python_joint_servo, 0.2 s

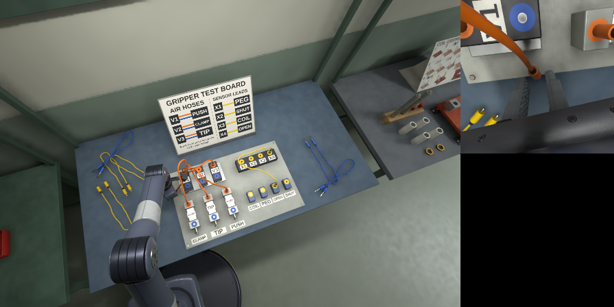R joints 13 39 82 -4 64 68, 509 -115 58, -9 -4 -100, -98 -19 9, 25. Torso joints 438. Base. Camera 210 -249 1086, 35 -16 -92, -34 -94 3
arm.servo_j([0.224, 0.676, 1.423, -0.062, 1.120, 1.181])
arm.gripper.move(0.025)
torso.move(0.438)
base.move(0.000, 0.000, 0.000)

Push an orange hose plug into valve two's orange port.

arm.servo_j([0.232, 0.700, 1.424, -0.064, 1.097, 1.176])
